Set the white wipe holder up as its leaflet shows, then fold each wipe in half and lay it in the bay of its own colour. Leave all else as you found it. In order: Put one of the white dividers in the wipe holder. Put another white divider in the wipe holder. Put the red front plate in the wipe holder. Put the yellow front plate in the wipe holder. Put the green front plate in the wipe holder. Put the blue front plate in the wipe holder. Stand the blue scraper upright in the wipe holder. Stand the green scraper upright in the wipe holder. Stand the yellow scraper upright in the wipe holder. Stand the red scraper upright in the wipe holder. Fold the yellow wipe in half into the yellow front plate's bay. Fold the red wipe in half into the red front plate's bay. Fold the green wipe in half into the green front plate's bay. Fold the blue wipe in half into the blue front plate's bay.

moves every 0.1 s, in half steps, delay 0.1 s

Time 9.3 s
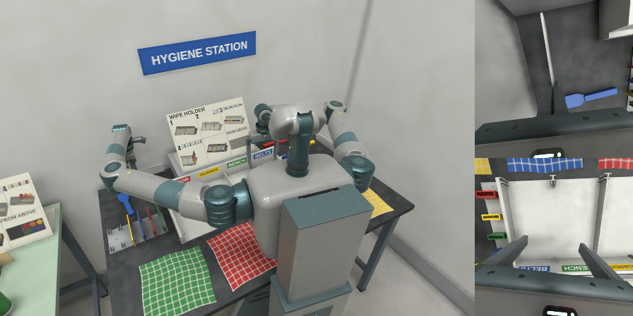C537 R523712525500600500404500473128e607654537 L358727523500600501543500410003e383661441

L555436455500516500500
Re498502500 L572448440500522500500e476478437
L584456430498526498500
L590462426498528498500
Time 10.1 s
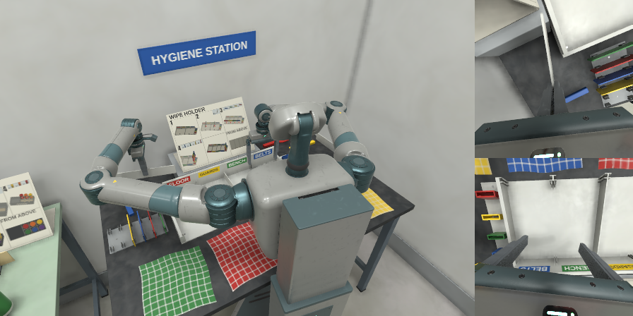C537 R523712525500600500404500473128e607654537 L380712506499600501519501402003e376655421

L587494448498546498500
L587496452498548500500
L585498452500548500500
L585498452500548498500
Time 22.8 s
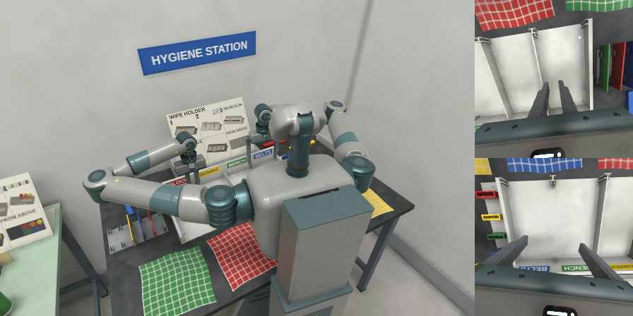C537 R523712525500600500404500473128e606654537 L442716478500600500410500456024e377656425

hold
hold
L502498498
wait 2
R506498500500502500500
R510498502500506500496
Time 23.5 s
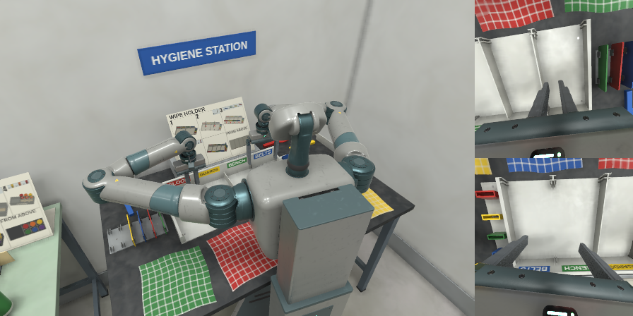C537 R523712526500600500404500473128e606654537 L441716478500600500410500455024e377656424

R524498511500516500500
R539498519500526500495
R553498529500538500500
R563500532500544500495
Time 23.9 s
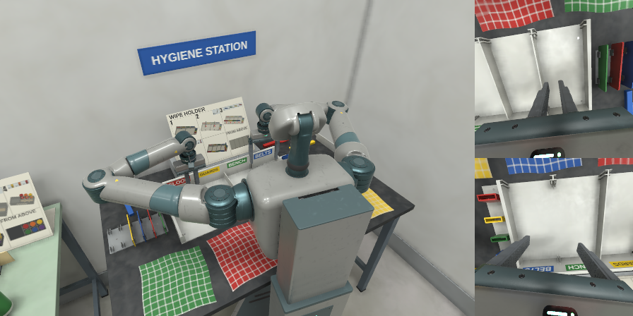C537 R525712527500600500402500479119e609654536 L441716478500600500410500455024e377656424

R567500536500548500500
R569498538500550500495
R571498538500552500500
R571498540500552500495
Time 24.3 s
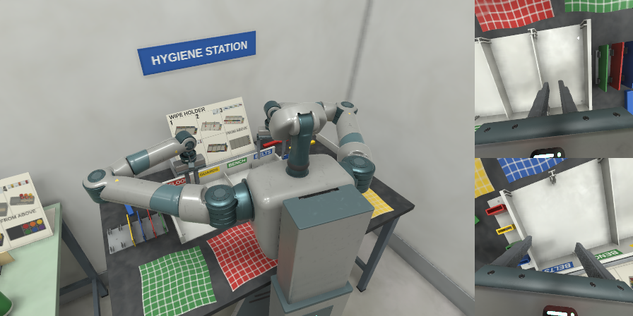C537 R535712533500600499400500504109e619654535 L441716478500600500410500456024e377656424

R571498540502552500500
R571498540502552500496
R571498538502550500500
R571498536500550500495e555498479
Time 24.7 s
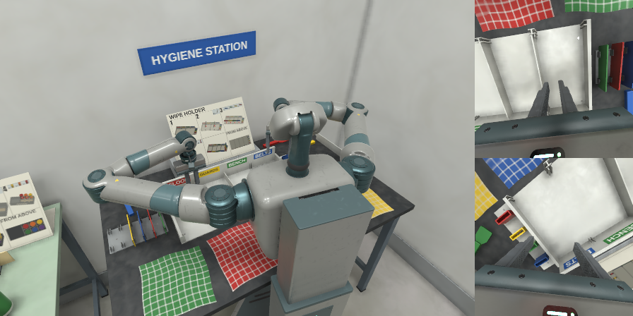C537 R546712540500600500406500533100e630654532 L441716478500600500410500455024e377656424

R569498536500550500500e557498476
R569500538500550500495e553498477
R571500538500552500500e549502477
R571498540500552500495e545498477
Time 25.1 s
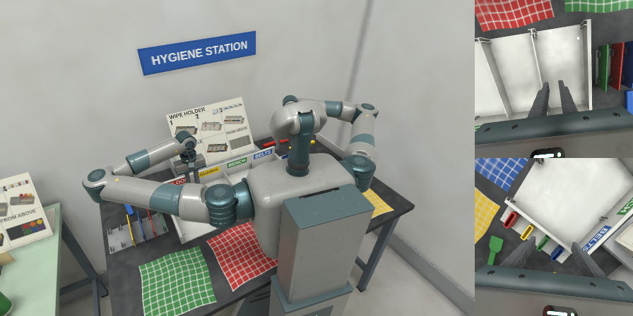C537 R557712546500600500418500558090e640654528 L442716478500600500410500455024e377655424

R571498538500552500500
R571498538500552500496
R569498538502550500500
R567498538502550500495
